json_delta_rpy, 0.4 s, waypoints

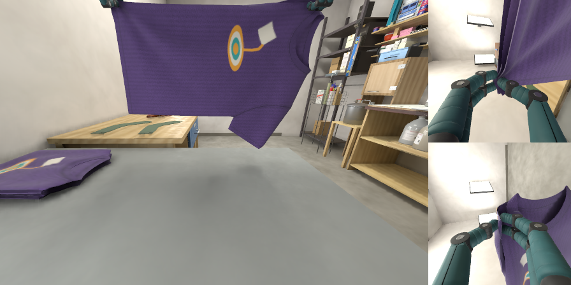R 762 -309 542, 95 0 -32, -32 0 -95, 0, tips 0 -9 143, 12 9 144, -12 8 144. L 766 304 543, 95 0 -32, -32 1 -95, 0, tips 0 5 141, 12 -11 146, -12 -11 146. Base. Head 0 20. Camera 201 0 282, 94 0 -34, 0 -100 0

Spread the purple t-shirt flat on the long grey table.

{"right": {"position": {"x": -16.0, "y": 0.1, "z": -38.2}, "rotation": {"roll": -0.3, "pitch": -0.9, "yaw": -0.3}, "thumb": {"thumb_x": 0.0, "thumb_y": 26.0, "thumb_z": -16.2}, "index": {"index_x": 0.0, "index_y": -19.9, "index_z": -10.1}, "middle": {"middle_x": 0.0, "middle_y": -19.3, "middle_z": -9.8}}, "left": {"position": {"x": -17.7, "y": 0.1, "z": -37.5}, "rotation": {"roll": -0.1, "pitch": -1.0, "yaw": 0.0}, "thumb": {"thumb_x": 0.0, "thumb_y": -20.7, "thumb_z": -14.0}, "index": {"index_x": 0.0, "index_y": 23.8, "index_z": -12.3}, "middle": {"middle_x": 0.0, "middle_y": 23.6, "middle_z": -12.3}}, "base": {"forward": -0.1, "left": 0.3, "turn_left": 0.0}, "head": {"pan": 0.9, "tilt": 0.0}}
